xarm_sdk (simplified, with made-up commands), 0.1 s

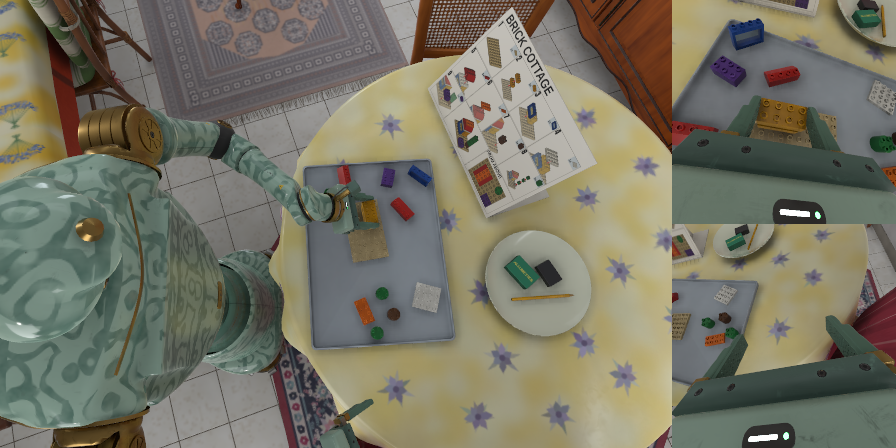R 464 -297 166, 72 26 -64, 34 -94 0, 110. L 498 194 68, 76 7 -65, 11 -99 1, 62. Base. Camera 384 -83 1039, 2 25 -97, 100 -6 1
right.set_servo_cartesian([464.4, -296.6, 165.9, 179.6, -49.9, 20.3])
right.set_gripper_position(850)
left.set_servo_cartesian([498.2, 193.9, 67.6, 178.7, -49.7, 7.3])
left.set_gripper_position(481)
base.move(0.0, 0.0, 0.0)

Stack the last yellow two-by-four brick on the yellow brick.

right.set_servo_cartesian([464.4, -296.3, 165.8, 179.6, -50.0, 20.2])
left.set_servo_cartesian([497.9, 193.8, 62.4, 179.4, -49.5, 7.2])
left.set_gripper_position(406)
base.move(-0.1, -0.1, 0.0)
